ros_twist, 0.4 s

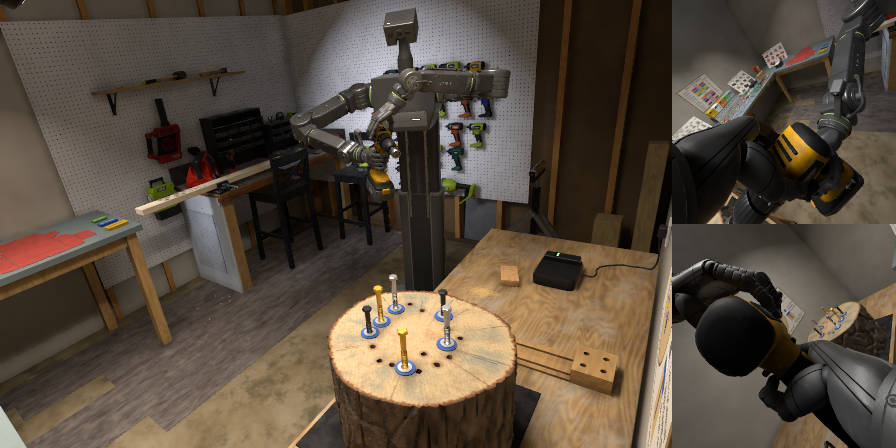R 491 54 1221, -20 98 0, 98 20 -8, 2, tips 30 32 87, 19 58 92, 4 36 76, -8 31 72, -22 44 71. L 514 28 1290, -15 -10 -98, -51 86 -1, 47, tips 15 -10 105, 16 -70 105, 2 -69 105, -11 -67 102, -24 -83 88. Base. Camera 1845 493 1566, -82 -42 -38, -41 90 -12

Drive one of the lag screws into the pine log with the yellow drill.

right_twist: {linear: {x: 0.000, y: 0.000, z: 0.000}, angular: {x: 0.00, y: 0.00, z: 0.00}}
right_gripper: {position: 0.000}
right_thumb: {thumb_x: 0.000, thumb_y: 0.000, thumb_z: 0.000}
right_index: {index_x: -0.003, index_y: -0.020, index_z: 0.013}
right_middle: {middle_x: 0.000, middle_y: 0.000, middle_z: 0.000}
right_ring: {ring_x: 0.000, ring_y: 0.000, ring_z: 0.000}
right_little: {little_x: 0.000, little_y: 0.000, little_z: 0.000}
left_twist: {linear: {x: 0.000, y: 0.000, z: 0.000}, angular: {x: 0.00, y: 0.00, z: 0.00}}
left_gripper: {position: 0.032}
left_thumb: {thumb_x: 0.000, thumb_y: 0.000, thumb_z: 0.000}
left_index: {index_x: 0.000, index_y: 0.000, index_z: 0.000}
left_middle: {middle_x: 0.000, middle_y: 0.000, middle_z: 0.000}
left_ring: {ring_x: 0.000, ring_y: 0.000, ring_z: 0.000}
left_little: {little_x: 0.000, little_y: 0.000, little_z: 0.000}
cmd_vel: {linear: {x: 0.000, y: 0.000}, angular: {z: 0.000}}
